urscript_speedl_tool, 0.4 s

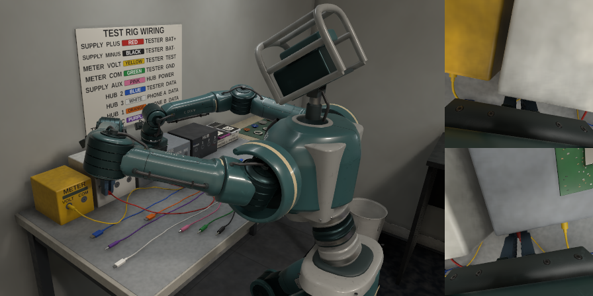R -226 551 1102, -15 98 10, 59 1 80, 9. L -322 551 973, -14 98 12, 59 -1 81, 9. Base. Camera 611, 2 38 92, 100 -4 0

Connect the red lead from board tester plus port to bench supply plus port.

speedl(in_tool([-0.002, 0.000, -0.001, 0.00, -0.02, 0.00]), a=5) # right
rq_move(199) # right
speedl(in_tool([0.000, 0.000, 0.000, 0.00, -0.02, 0.00]), a=5) # left
rq_move(199) # left
set_base([0.000, 0.000, 0.000])
